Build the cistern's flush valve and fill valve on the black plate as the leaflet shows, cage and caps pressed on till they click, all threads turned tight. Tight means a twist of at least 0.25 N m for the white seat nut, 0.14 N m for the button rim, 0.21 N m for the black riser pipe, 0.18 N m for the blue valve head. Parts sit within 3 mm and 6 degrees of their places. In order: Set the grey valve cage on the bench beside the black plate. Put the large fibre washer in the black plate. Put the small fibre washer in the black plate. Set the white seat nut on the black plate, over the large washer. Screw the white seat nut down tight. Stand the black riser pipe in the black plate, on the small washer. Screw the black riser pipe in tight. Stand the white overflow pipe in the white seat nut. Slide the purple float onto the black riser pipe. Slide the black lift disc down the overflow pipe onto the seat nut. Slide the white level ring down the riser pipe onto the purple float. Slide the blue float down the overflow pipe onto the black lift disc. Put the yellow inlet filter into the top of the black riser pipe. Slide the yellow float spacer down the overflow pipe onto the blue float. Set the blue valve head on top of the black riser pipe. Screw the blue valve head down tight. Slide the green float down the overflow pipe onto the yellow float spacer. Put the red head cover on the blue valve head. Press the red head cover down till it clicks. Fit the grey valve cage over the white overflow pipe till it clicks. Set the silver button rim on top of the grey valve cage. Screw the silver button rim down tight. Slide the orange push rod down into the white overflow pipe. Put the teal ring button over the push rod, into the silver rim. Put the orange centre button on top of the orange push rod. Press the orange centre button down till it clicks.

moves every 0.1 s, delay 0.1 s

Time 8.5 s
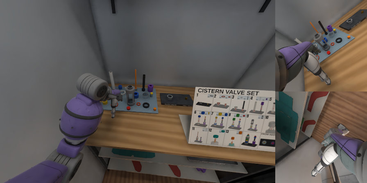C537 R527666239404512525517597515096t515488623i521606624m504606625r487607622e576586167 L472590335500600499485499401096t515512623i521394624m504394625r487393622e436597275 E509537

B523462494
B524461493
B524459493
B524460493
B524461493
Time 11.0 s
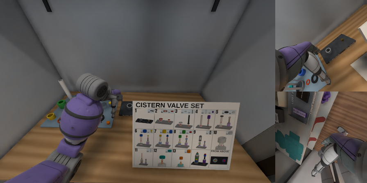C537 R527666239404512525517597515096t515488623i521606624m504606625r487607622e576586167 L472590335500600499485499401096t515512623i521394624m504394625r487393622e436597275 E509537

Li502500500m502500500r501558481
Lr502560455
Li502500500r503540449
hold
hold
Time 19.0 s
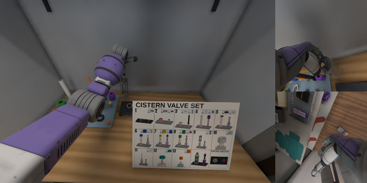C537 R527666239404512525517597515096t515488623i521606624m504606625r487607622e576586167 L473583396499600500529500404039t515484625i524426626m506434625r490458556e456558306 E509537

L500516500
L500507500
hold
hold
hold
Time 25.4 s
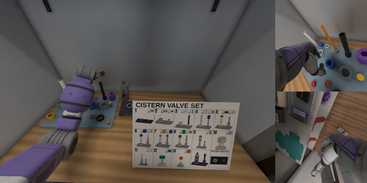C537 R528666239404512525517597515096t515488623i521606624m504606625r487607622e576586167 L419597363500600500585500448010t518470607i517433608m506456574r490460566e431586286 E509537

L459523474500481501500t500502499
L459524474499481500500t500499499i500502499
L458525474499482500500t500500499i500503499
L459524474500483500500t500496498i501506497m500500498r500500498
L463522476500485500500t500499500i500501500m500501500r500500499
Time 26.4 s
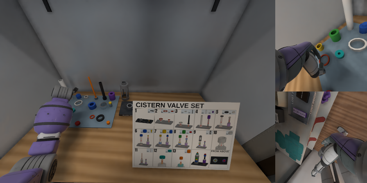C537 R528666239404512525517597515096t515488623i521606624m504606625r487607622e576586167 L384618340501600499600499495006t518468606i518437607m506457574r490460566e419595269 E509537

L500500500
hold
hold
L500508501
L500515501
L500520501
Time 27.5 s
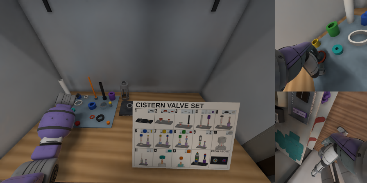C537 R528666239404512525517597515096t515488623i521606624m504606625r487607622e576586167 L383628341500600500600500495007t518469606i518437607m506457574r490460566e420597266 E509537

L501501500500501500500
hold
Li500500501
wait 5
Lt500495500i500504500
hold
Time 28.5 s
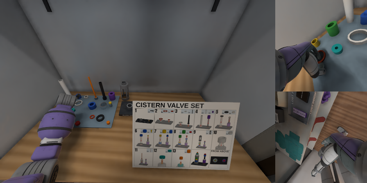C537 R527666239404512525517597515096t515488623i521606624m504606625r487607622e576586167 L383629341500600500600500494007t518469606i518437607m506457574r490460566e420597266 E509537

Li501505500
Li501504500
Lt500499500i501504501
Lt500499500i500504501
Lt500498500i500504501
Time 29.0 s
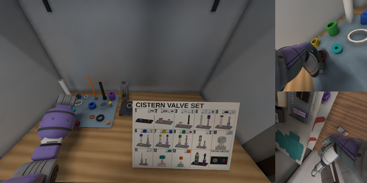C537 R527666239404512525517597515096t515488623i521606624m504606625r487607622e576586167 L383629341500600500600500494000t518464606i519443607m506457574r490460566e420597266 E509537

Lt500497500i500504500
Lt499500500i500502500
Lt500500499i500501499
L500501500t501498498i501503498m500500497r500500497
hold
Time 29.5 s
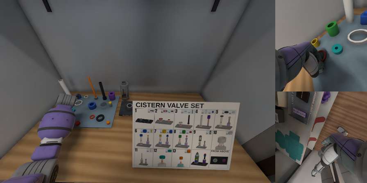C537 R527666239404512525517597515096t515488623i521606624m504606625r487607622e576586167 L383629341500600500600500494000t517463606i519446607m506457574r490460566e420597266 E509537

Lt501496498m500500497r500500497
L500501500t500497499i500503499m500500497r500500497
Lm500500497r500500497
Lm500500497
Lm500500497r500499497
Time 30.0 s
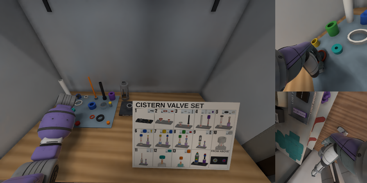C537 R527666239404512525517597515096t515488623i521606624m504606625r487607622e576586167 L383629341500600500600500494000t518463606i519447607m506456569r490460561e420597266 E509537

hold
Lm500500497
L500494500m500499498r500499499
L500482500
L509474502500503500500
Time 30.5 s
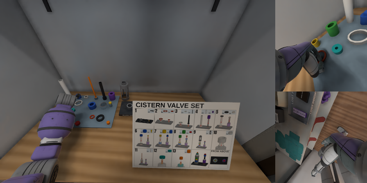C537 R528666239404512525517597515096t515488623i521606624m504606625r487607622e576586167 L383627341500600500600500494000t517463606i519447607m506456565r490458558e420597266 E509537

L525476505500509500500i500502499m500500501r500500501
L540482508500514500500t501498499m500500502
L549489510500518500500m500500503r500500502
L550494510500519500500
L547495509500519500500
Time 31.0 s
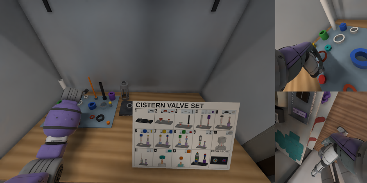C537 R527666239404512525517597515096t515488623i521606624m504606625r487607622e576586167 L400618344499600500596500473000t518463606i519447608m506456567r490458559e423598267 E509537

L545495509500520499500e507503500
L545495509500520499500e506501501
L544495509500520500500
L543495509500520500500
L541496509500520499500
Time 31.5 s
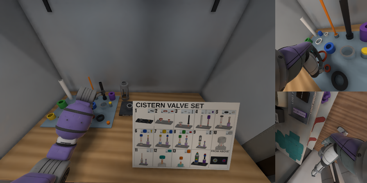C537 R528666239404512525517597515096t515488623i521606624m504606625r487607622e576586167 L424615349499600500581501441000t518463606i519447608m506456567r490458560e428600268 E509537

L542495509500520499500
L542495508500520499500
L542495509500520500500
L544495509500520499500
L545495509500520499500
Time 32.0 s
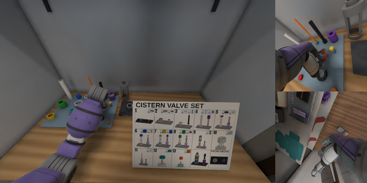C537 R528666239404512525517597515096t515488623i521606624m504606625r487607622e576586167 L446613353499600500554500416000t518463606i519447608m506456567r490458560e433599270 E509537

L546495509500520499500
L548495510500520500500
L548497510500518500500e514494513
L545501509500517499500
L533509506500513499500
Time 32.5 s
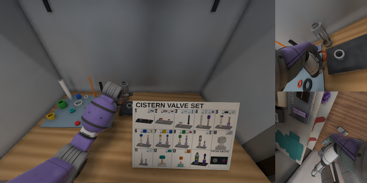C537 R527666239404512525517598515096t515488623i521606624m504606625r487607622e576586167 L470611358499600500523500403000t518463606i519447608m506456567r490458560e441597277 E509537

L520517504501508499500t500497499
L507517501501504500500i500503499m500500499r500500499
L502510500
Lt500498499i500502499
Lt501498499
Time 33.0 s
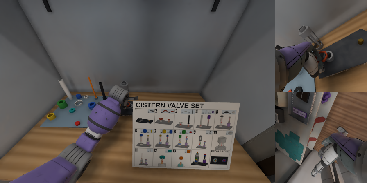C537 R528666239404512525517597515096t515488623i521606624m504606625r487607622e576586167 L478616360500600500512500401000t517463606i519447608m506456567r490458559e443597277 E509537

Lm500500501r500501501
L499500500
hold
hold
hold
L506502502497500496500e499496506
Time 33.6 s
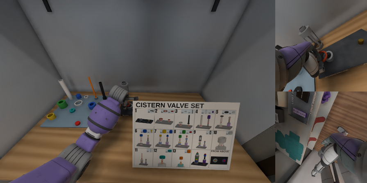C537 R528666239404512525517597515096t515488623i521606624m504606625r487607622e576586167 L477616360500600500512500401000t518463606i519447608m506456567r490459560e443598276 E509537

L512503505495499492500e499492511
L513503506494499491500e502493510
L512502505495499492500e506495507
L507502502497500495500
L503500501
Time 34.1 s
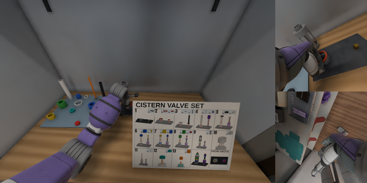C537 R528666239404512525517597515096t515488623i521606624m504606625r487607622e576586167 L483618361511599493513491401000t518463606i519447608m506456567r490459560e444595280 E509537

hold
hold
L500501500
L500502499
L500504499500499500500
L500504500
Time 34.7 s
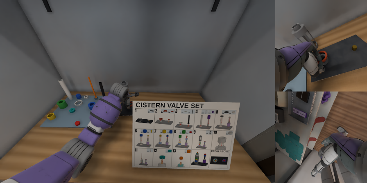C537 R528666239404512525517597515096t515488623i521606624m504606625r487607622e576586167 L484618361513599492512490401000t518463606i519447608m506456567r490459560e445595280 E509537

L500504499
L500502498
L500501497
L500500497
L500502497
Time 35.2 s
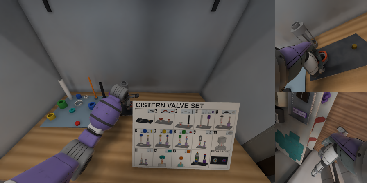C537 R528666239404512525517597515096t515488623i521606624m504606625r487607622e576586167 L484620361513599492513490401000t518463606i519447608m506456567r490459560e445596279 E509537

L500503499
L500503500
L500503500
L500503500
L500500500
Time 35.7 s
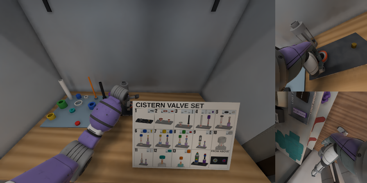C537 R528666239404512525517597515096t515488623i521606624m504606625r487607622e576586167 L484621360513599492513490401000t518463606i519447608m506456567r490459560e444596278 E509537

hold
hold
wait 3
Lt500498500i501503499m500500501
L500500500501501500500t500499500i500501499
Lt500501500i500499500m500500499
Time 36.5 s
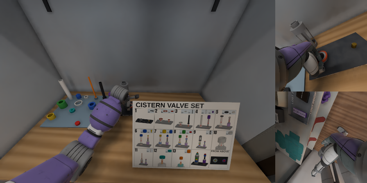C537 R527666239404512525517597515096t515488623i521606624m504606625r487607622e576586167 L484621360513599492513490401000t518463606i519447608m506456567r490459560e444596279 E509537

L500500500500501500500m500500499
L500500500t500502500i500498500
Lt500503500i499497500
Lt500507500i499491500m500500502r500500503
Lt500506500m500499503r500501504
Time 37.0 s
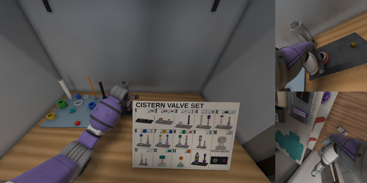C537 R528666239404512525517597515096t515488623i521606624m504606625r487607622e576586167 L484621360513599492512491401000t518465606i519445608m507456567r490459560e444596278 E509537

Lt500503500m500499504r500501505
L499498500t500501500i500497500m500501505
L495489499t499506501i499493500r500500502
L488481497t499511502i498489500m500501503
L474485494501502501500
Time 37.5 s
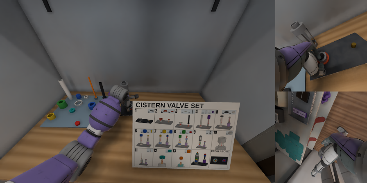C537 R527666239404512525517597515096t515488623i521606624m504606625r487607622e576586167 L483619360513599492512491401010t517471606i518435608m507456573r490460565e444596279 E509537

L459494491501503503500t499506500
L448500489502504504500t500502499
L447501488502505503500
L445502488502506503500t500500499
L445502488502506504500
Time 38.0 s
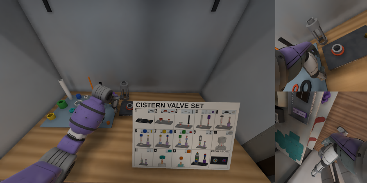C537 R528666239404512525517598515096t515488623i521606624m504606625r487607622e576586167 L462615355508600495507494400024t517480607i516426608m507456574r490460566e429597272 E509537

L445502488503505504500
L446502488503505503500
L450502489502505503500
L454502490502504503500
L465502492
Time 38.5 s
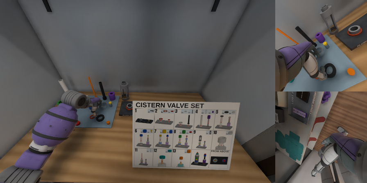C537 R528666239404512525517597515096t515488623i521606624m504606625r487607622e576586167 L434616349502600499497499400024t516480606i516426608m507456574r490460566e409594259 E509537

L474502494
L485501497500500500500
hold
hold
hold
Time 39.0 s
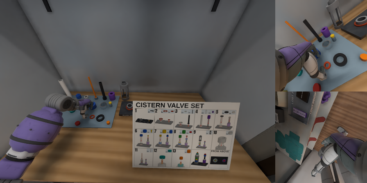C537 R528666239404512525517597515096t515488623i521606624m504606625r487607622e576586167 L422617347500600500495500400024t516480606i516426608m507456574r490460566e403592254 E509537

hold
L501507500500501500500
L501515500
L501521499
L501521500
L500517500
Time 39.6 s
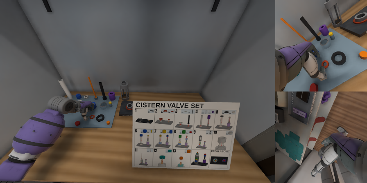C537 R528666239404512525517597515096t515488623i521606624m504606625r487607622e576586167 L422622347500600500494500400024t516480606i516426608m507456574r490460566e404593253 E509537

L500513500
L500507500
hold
hold
L500500500
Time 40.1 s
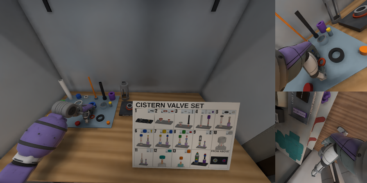C537 R528666239404512525517597515096t515488623i521606624m504606625r487607622e576586167 L423628347500600500494500400024t516480606i516426608m507456574r490460566e405595251 E509537

hold
hold
L500501500
hold
L500502500
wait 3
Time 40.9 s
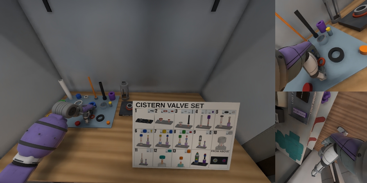C537 R528666239404512525517597515096t515488623i521606624m504606625r487607622e576586167 L423628347500600500494500400024t516480606i516426608m507456574r490460566e405595251 E509537

Lt501496500i501505500
hold
Li500505500
Lt500497500i500505500
Li501505500
Lt500498500i501505500
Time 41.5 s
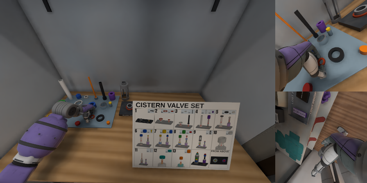C537 R528666239404512525517597515096t515488623i521606624m504606625r487607622e576586167 L423628347500600500494500400016t517476606i517432608m507456574r490460566e405595251 E509537

Lt499501499i500501499
L500501500t500498499i500503498m500500498r500500498
Lt500497499m500500497r500500497
Lt501496499i501504499m500500497
Lm500500497r500500497
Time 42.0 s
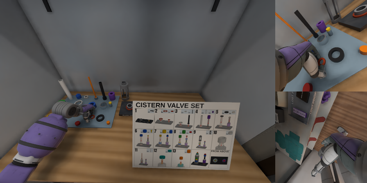C537 R527666239404512525517597515096t515488623i521606624m504606625r487607622e576586167 L422628347500600500494500400015t517475606i517434607m507456572r490460563e405595251 E509537

L500502500m500500497r500500497
Lm500500497
Lm500500497r500500497
L500501500
Lm500500497r500499498
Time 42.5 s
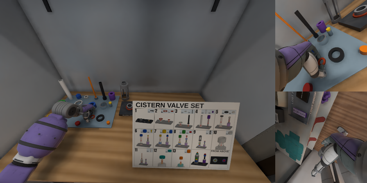C537 R527666239404512525517597515096t515488623i521606624m504606625r487607622e576586167 L422628347500600500494500400015t517475607i518433608m507456567r490460559e405595251 E509537

hold
hold
L500488500m500499499r500498499
L503476501
L518473505500503500500
L535479509500507500500
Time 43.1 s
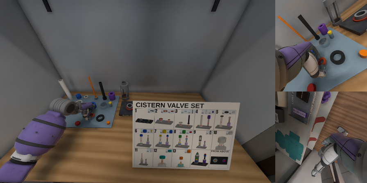C537 R528666239404512525517597515096t515488623i521606624m504606625r487607622e576586167 L424622347500600500494500400015t518474606i518433608m507455564r490457557e405594252 E509537

L548487513500510500500
L554492515500511500500
L556494516500512500500
L557494516500513500500
L556495516500514500500
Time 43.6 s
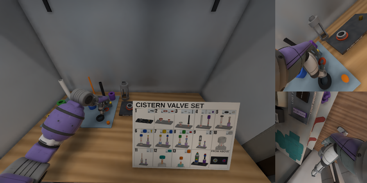C537 R527666239404512525517597515096t515488623i521606624m504606625r487607622e576586167 L449616354500600500475500403015t518474606i518433608m507455564r490457557e413594265 E509537

L556495515500514500500
L555494515500514500500
L557494515500514499500
L556494515500513499500
L557494515500513499500
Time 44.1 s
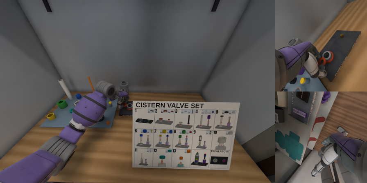C537 R527666239404512525517597515096t515488623i521606624m504606625r487607622e576586167 L479614362500600499452499412015t518474606i518433608m507455564r490457557e429591280 E509537

L556494516501513500500
L555496515501512500500
L551500514501511500500e532480520
L544505511500509499500e526481516
L526513508500505499500e517490508
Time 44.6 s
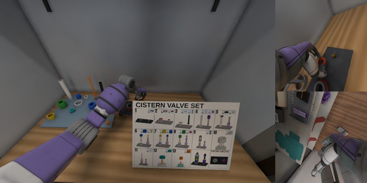C537 R527666239404512525517597515096t515488623i521606624m504606625r487607622e576586167 L506612370499600500434499425015t518474606i518433608m507455564r490457557e448583293 E509537

L513519504500503499500
L503515501
hold
hold
hold
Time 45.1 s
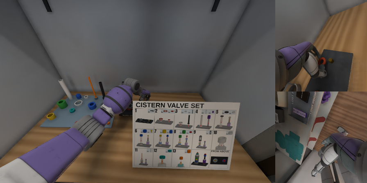C537 R527666239404512525517597515096t515488623i521606624m504606625r487607622e576586167 L512618371500600500431500427015t518474606i518433608m507455564r490457557e453580295 E509537

hold
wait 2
L504503495498500496500
L508505490496500491500
L509506489496499489500
L507504491496499490500
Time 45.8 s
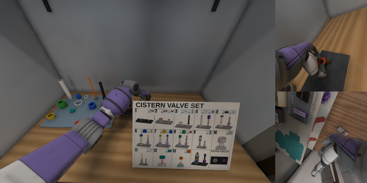C537 R528666239404512525517597515096t515488623i521606624m504606625r487607622e576586167 L514619369508600496431503427015t518474606i518433608m507455564r490457557e453582293 E509537

L504503495
L502501498
hold
hold
L500500500
L500502499500501499500
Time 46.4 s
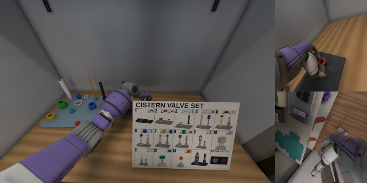C537 R528666239404512525517597515096t515488623i521606624m504606625r487607622e576586167 L516620367515599494432505427015t518474606i518433608m507455564r490457557e452584291 E509537

L501504499
L501504499
L501503499
L501503499501500501500
L501503499503500503500
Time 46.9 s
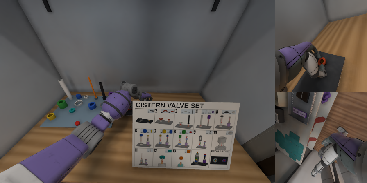C537 R527666239404512525517597515096t515488623i521606624m504606625r487607622e576586167 L516621366515599493432506427015t518474606i518433608m507455564r490457557e453585291 E509537

L501503499505500506500
L501504499507500507500
L501505499506500506500
L500506499504500504500
L500505500503500503500t500499499i500504498m500500501r500501501
